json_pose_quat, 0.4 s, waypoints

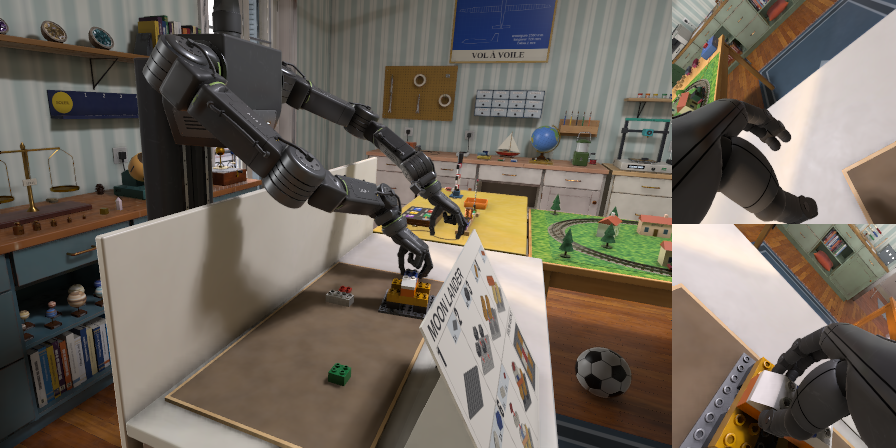R 521 79 86, 0 0 -100, 100 -1 0, 30, tips 11 16 104, 20 58 105, 6 58 105, -8 35 48, -18 34 43. L 579 251 149, 0 0 -100, -100 -5 0, 56, tips 13 -5 104, 20 -73 105, 5 -73 105, -9 -33 56, -18 -32 50. Base. Camera 643 -920 481, -30 91 -27, 95 32 3
{"right": {"position": [0.521, 0.079, 0.086], "rotation": [0.003, -0.710, -0.705, 0.000], "gripper": 0.030, "thumb": [0.011, 0.016, 0.104], "index": [0.020, 0.058, 0.105], "middle": [0.006, 0.058, 0.105], "ring": [-0.008, 0.035, 0.048], "little": [-0.018, 0.034, 0.043]}, "left": {"position": [0.579, 0.251, 0.149], "rotation": [0.001, 0.725, -0.689, -0.001], "gripper": 0.056, "thumb": [0.013, -0.005, 0.104], "index": [0.020, -0.073, 0.105], "middle": [0.005, -0.073, 0.105], "ring": [-0.009, -0.033, 0.056], "little": [-0.018, -0.032, 0.050]}, "base": [0.000, 0.000, 0.000]}

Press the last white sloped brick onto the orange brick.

{"right": {"position": [0.519, 0.078, 0.107], "rotation": [0.002, -0.707, -0.707, 0.000], "gripper": 0.053, "thumb": [0.012, 0.004, 0.104], "index": [0.020, 0.073, 0.105], "middle": [0.006, 0.073, 0.105], "ring": [-0.008, 0.034, 0.053], "little": [-0.018, 0.033, 0.047]}, "left": {"position": [0.578, 0.250, 0.150], "rotation": [0.001, 0.724, -0.689, 0.000], "middle": [0.005, -0.074, 0.105]}}
